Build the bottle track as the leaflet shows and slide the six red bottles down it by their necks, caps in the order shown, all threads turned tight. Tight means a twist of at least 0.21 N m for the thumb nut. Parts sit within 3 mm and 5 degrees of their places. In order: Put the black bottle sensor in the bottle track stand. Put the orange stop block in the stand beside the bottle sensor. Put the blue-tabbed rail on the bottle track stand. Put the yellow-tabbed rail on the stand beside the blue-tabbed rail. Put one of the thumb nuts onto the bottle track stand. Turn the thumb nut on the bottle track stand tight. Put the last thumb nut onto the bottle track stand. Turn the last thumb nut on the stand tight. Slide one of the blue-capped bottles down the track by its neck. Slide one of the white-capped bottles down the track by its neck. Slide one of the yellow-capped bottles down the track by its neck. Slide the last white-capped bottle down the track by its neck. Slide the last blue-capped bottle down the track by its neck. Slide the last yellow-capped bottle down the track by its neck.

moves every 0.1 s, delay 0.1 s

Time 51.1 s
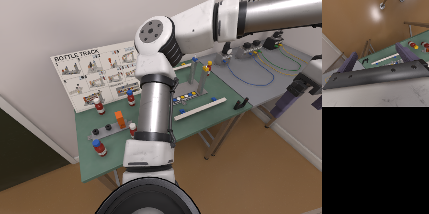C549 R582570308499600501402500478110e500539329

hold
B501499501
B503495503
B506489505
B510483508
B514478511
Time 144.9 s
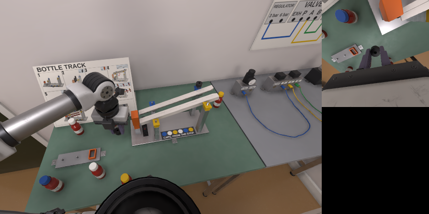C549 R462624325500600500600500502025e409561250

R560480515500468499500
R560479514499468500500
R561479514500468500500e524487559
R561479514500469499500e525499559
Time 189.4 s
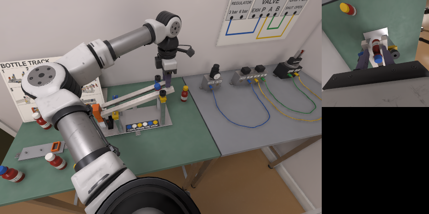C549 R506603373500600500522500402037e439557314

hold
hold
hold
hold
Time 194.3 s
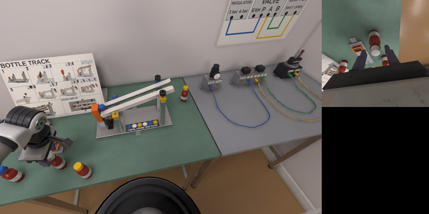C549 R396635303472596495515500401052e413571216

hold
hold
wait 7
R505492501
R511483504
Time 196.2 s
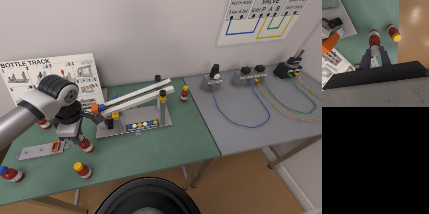C549 R428619315480598497517500402026e409562232

R561482521501499494500
R562482521501499493500
R562483520501499493500
R562484520501498494500
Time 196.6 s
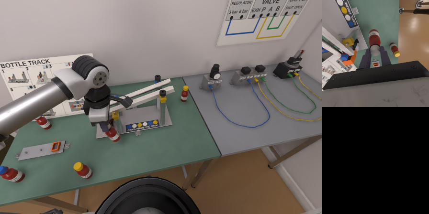C549 R453611324488599498519500402026e409558251

R563485521501498494500
R563485522501499494500
R562486523501499495500
R561487523501499496500
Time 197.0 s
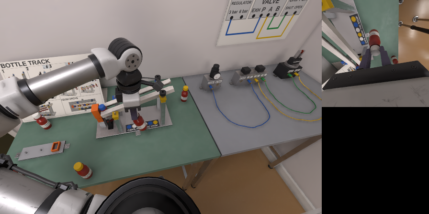C549 R479605332496600499521500402026e414552273

R560488524
R559489527501500498500
R558490531
R554491534e542502551
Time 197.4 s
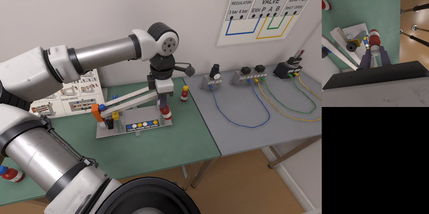C549 R503600343499600500522500402026e427546295

R543495540e540515548
R530498545
R510501548
R494502547
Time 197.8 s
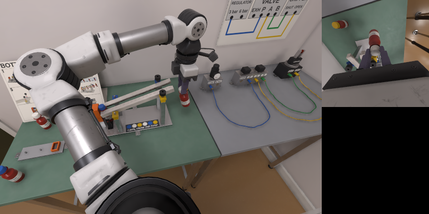C549 R521597358500600500522500402026e444548314

R484504539
R484503528
R489502515500500500500
R495500505
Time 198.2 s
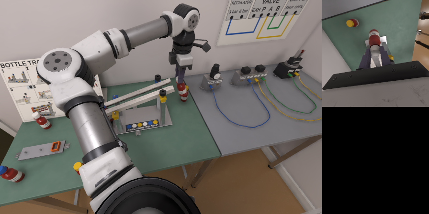C549 R518598374500600500522500402026e448551318

hold
hold
R493501499
R487502497
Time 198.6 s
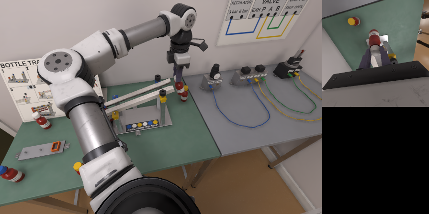C549 R517599376500600500522500402026e447551318

R484504496
R484504496
R485505497
R486505497
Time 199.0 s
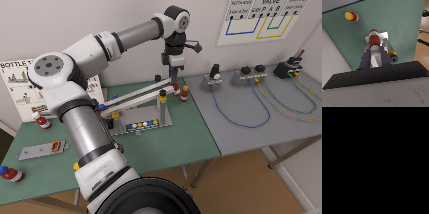C549 R511600374500600500522500402026e444552316

R488505497
R490505498500500500511
hold
R498501500
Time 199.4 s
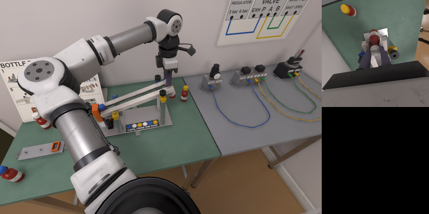C549 R506602373500600500522500402026e440553313

hold
R500500500
hold
hold
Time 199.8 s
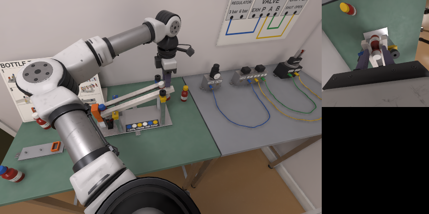C549 R505602373500600500522500402037e439554313

hold
hold
hold
hold
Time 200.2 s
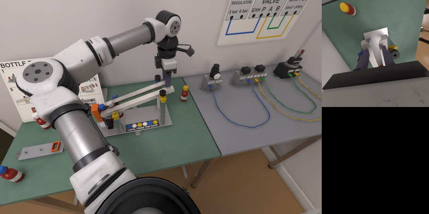C549 R505602373500600500522500402037e439554313

hold
hold
R500491500
R501484500
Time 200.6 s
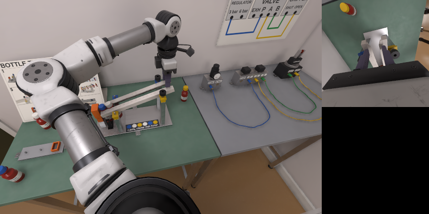C549 R505602373500600500522500402037e440553313

R504483503
R508490507500500501503
R518498516499501503500
R528506524499501506507
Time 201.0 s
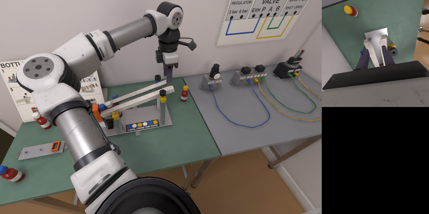C549 R507597375500600500522500402037e442551314

R536517529498502508500
R539527530498502510504
R536538529499502511500
R532544528499503511503
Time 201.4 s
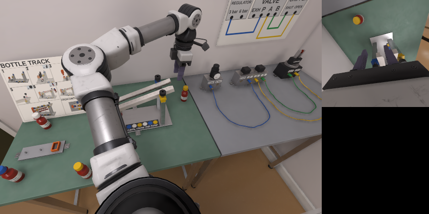C549 R520603385489599497519499402048e461552326

R528545529499503510500
R525541529499502509500
R520532525500501506500
R514521518500501504500
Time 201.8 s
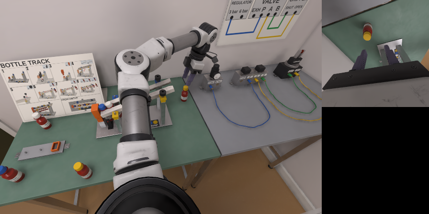C549 R532620397475597495516499401051e484561335

R506510510
hold
hold
R500500500501500500500
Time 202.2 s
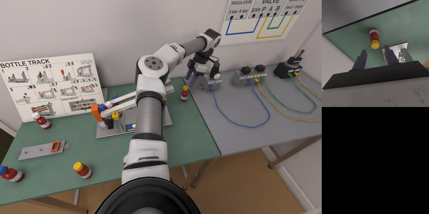C549 R536625402471596495515499401051e494565337

hold
hold
R498507501
R496514501
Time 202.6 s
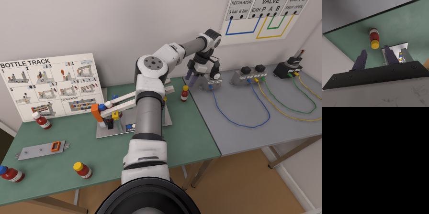C549 R536625402471596496515500401051e493565337

R495519500
R495518500
R496516499
R497513499
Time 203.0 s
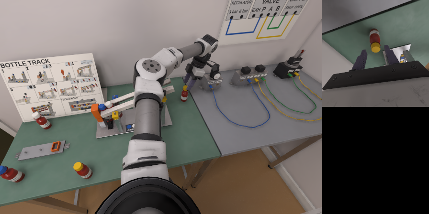C549 R534632402471596496515500401051e492568337

R498508499
R499503500
hold
R500500500500500500466
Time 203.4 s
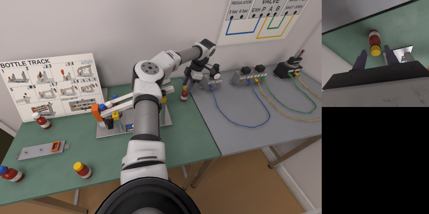C549 R533635402471596496515500401051e490569338

hold
hold
hold
hold
hold
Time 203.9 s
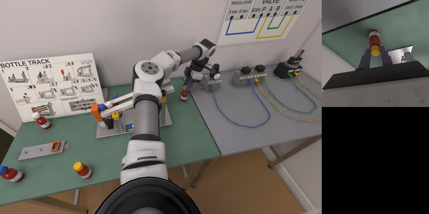C549 R533635402471596496515500401026e491569338

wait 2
R499492500
R498483498500500499500
R495475492500499497500
R490472485501499495500
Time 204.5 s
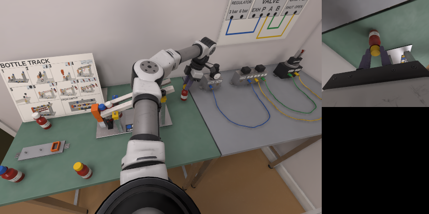C549 R533632402472596496515500401026e490568337

R484466478501498493500
R481461472501498490500
R479459468501497488500
R479459467502497488500
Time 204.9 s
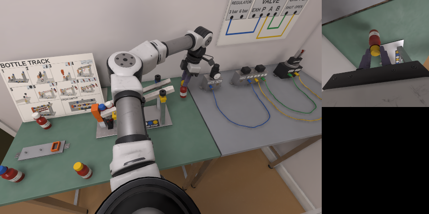C549 R527619394481598497517501402026e473559333

R480461468502497489500
R482465470501498490500
R486473476500499493500
R490481483
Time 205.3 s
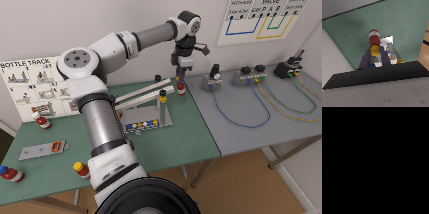C549 R519603381497600500521501402026e453552322

R496490491
hold
R500500499
hold
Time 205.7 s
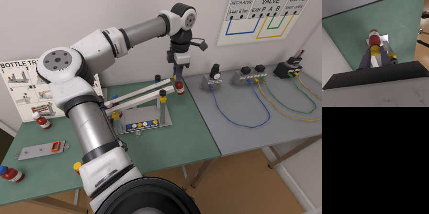C549 R517598376500600500521500402026e448550318

R498500500
R494502499
R488504497
R484504496
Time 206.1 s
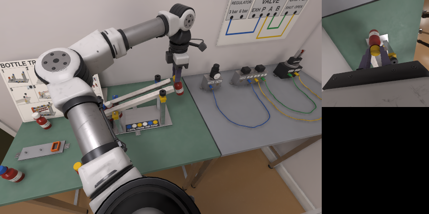C549 R515599375500600500521500402026e447550318

R484504496
R485504497
R486505497
R488505498
